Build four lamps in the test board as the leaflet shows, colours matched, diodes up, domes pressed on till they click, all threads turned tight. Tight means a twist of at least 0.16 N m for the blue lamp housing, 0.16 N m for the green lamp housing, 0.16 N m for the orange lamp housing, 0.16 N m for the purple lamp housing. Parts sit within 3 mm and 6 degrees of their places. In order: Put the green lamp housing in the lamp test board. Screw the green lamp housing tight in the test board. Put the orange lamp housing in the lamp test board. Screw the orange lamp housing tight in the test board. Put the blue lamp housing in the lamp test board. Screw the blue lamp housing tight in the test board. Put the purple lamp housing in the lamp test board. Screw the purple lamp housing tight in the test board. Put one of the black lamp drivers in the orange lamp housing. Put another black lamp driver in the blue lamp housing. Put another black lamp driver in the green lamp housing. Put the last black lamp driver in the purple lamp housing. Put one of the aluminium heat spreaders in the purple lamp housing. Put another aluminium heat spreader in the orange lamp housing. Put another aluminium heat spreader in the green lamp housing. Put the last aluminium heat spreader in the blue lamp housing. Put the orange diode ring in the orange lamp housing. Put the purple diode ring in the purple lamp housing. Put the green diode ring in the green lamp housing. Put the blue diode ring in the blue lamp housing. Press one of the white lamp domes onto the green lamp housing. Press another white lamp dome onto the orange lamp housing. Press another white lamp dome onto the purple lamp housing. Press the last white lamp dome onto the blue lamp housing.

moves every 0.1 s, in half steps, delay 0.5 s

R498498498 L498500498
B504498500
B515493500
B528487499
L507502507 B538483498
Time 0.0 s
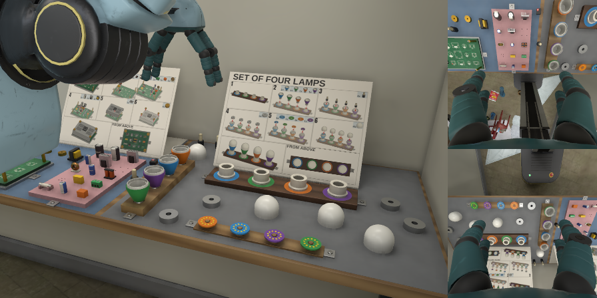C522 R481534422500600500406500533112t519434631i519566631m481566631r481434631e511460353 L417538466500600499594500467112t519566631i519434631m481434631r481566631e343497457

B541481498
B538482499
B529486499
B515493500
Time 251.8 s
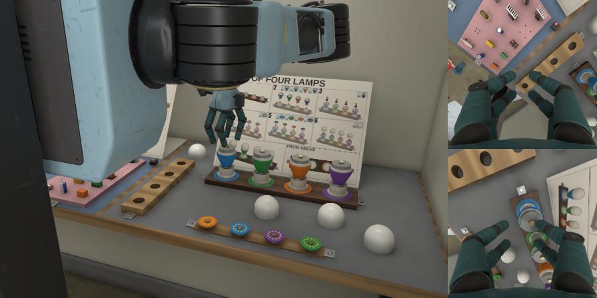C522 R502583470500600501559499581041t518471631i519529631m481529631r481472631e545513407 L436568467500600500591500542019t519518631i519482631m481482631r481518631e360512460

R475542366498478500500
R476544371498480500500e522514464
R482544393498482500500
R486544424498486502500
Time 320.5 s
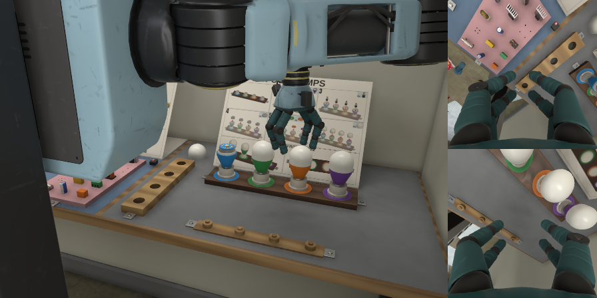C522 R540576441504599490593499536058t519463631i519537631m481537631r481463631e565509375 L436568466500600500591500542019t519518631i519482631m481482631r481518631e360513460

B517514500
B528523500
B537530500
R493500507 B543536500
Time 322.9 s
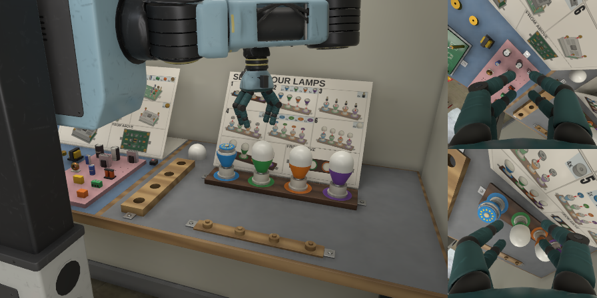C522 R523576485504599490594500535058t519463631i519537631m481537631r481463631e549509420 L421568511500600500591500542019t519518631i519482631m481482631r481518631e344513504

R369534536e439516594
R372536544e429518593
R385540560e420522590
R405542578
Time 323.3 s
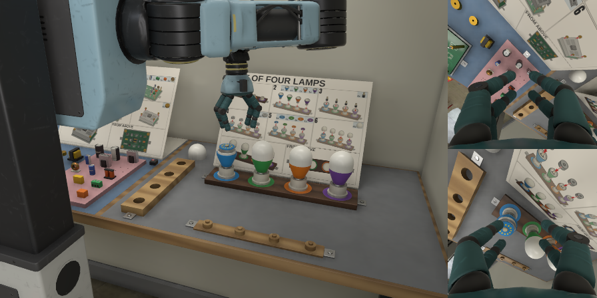C522 R503581491504599489594500535058t519463631i519537631m481537631r481463631e544511432 L420568511500600500591500542019t519518631i519482631m481482631r481518631e344513504

R449542599
R490540610
R516542594
R521542569
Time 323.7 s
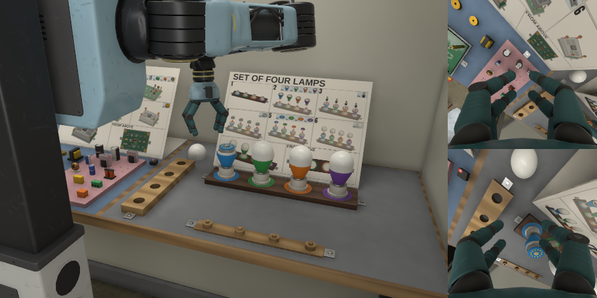C522 R482588500504599489594500535058t519463631i519537631m481537631r481463631e532514449 L420568511500600500591500542019t519518631i519482631m481482631r481518631e344512504

R516530538
hold
hold
hold
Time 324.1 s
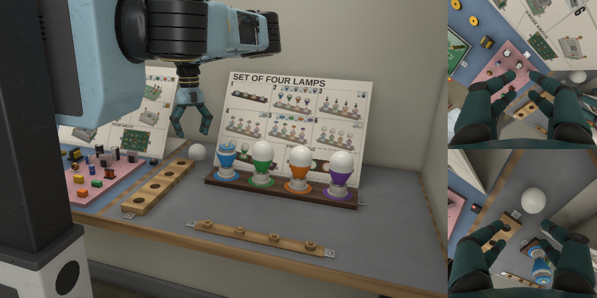C522 R479595515504599488594501535058t519463631i519537631m481537631r481463631e518520460 L420568511500600500591500542019t519518631i519482631m481482631r481518631e344513504

hold
hold
hold
hold
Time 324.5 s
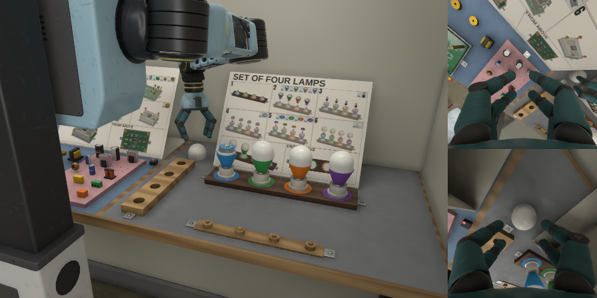C522 R480599520504599489594500535058t519463631i519537631m481537631r481463631e514522461 L420568511500600500591500542019t519518631i519482631m481482631r481518631e344512504

R502498498
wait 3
R502516500
R504536502
R504554500
R502562498
R500560498
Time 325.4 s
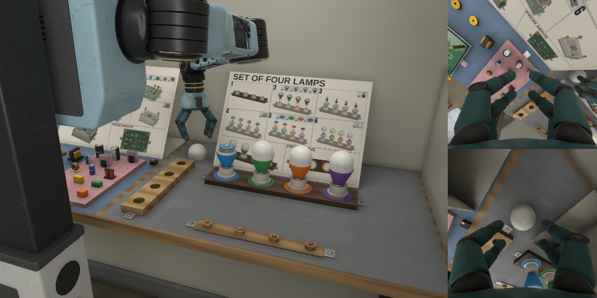C522 R481599521504599490594500535058t519463631i519537631m481537631r481463631e514522461 L420568511500600500591500542019t519518631i519482631m481482631r481518631e344513504

R500552498
R500534496
hold
hold
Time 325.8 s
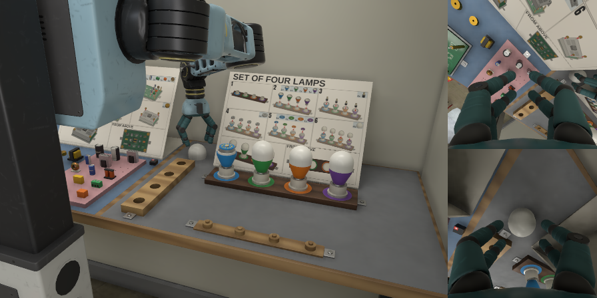C522 R481606521504599490594500535058t519463631i519537631m481537631r481463631e512526462 L420568511500600500591500542019t519518631i519482631m481482631r481518631e344513504

Rt500506500i500494500m500494500r500506500
R500498498t500502500i500497500m500497500r500503500
Rt500508499i500487498m500487498r500513498
Rt500505500i500495500m500495500r500505500
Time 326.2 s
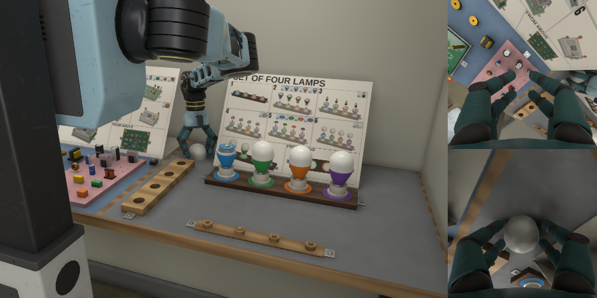C522 R481614521504599490594500535058t519463631i519537631m481537631r481463631e509530462 L420568511500600500591500542019t519518631i519482631m481482631r481518631e344513504

Ri500495500m500495500r500505500
Ri500496500m500496500r500505500
Rt500509498i500483496m500483496r500517496
Rt500517495i500472491m500473491r500527491
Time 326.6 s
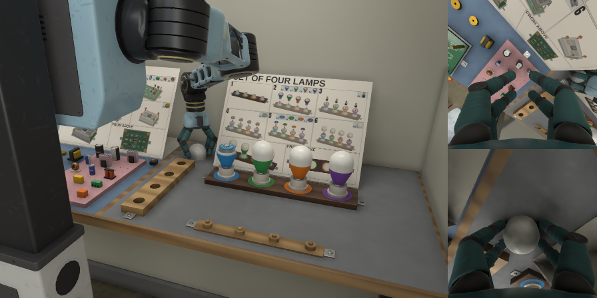C522 R481614521504599490594500535050t519467631i519533631m481533631r481467631e509530462 L420568511500600500591500542019t519518631i519482631m481482631r481518631e344513504

Rt500519494i500470489m500470489r500530489
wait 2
R499472494m500473490
R496446485t500516496
R487424458
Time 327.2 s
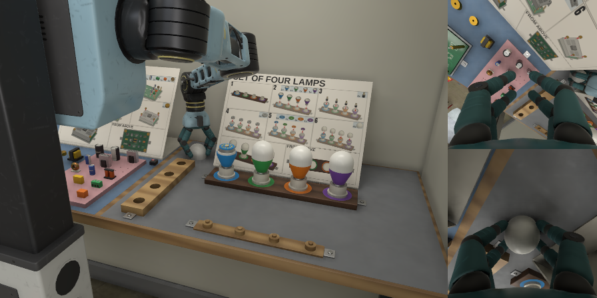C522 R481614521504599490594500535039t519472630i519527631m481527631r481472631e509530462 L420568511500600500591500542019t519518631i519482631m481482631r481518631e344513504

R478418429
R479420401500502500500
R488424388
R517428387
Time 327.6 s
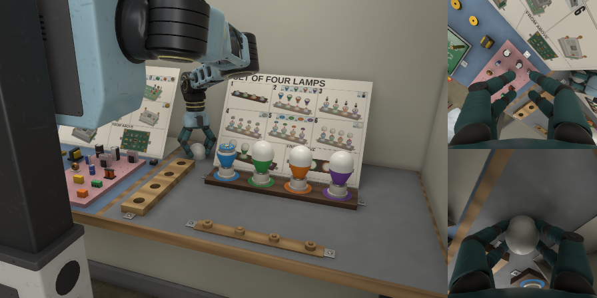C522 R481611521504599490594500535037t519473630i519527630m481526631r481474630e511528461 L420568511500600500591500542019t519518631i519482631m481482631r481518631e344513504

R546430394
R575432406
R592436416
R603444423e570466399 Le502500502
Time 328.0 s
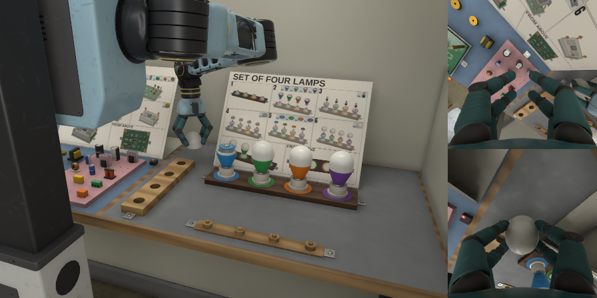C522 R478598509504600492594499535037t519473630i519527630m481526631r481474630e524520455 L420568511500600500591500542019t519518631i519482631m481482631r481518631e344513504

R604458431
R582490447
R554520464
R526528481
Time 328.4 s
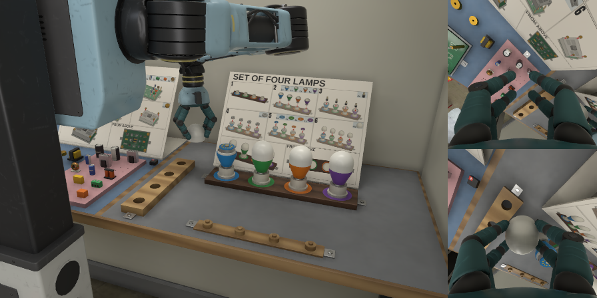C522 R486586492504600492594499534037t519473630i519527630m481526631r481474630e539513441 L420568511500600500591500542019t519518631i519482631m481482631r481518631e344513504

hold
hold
hold
hold
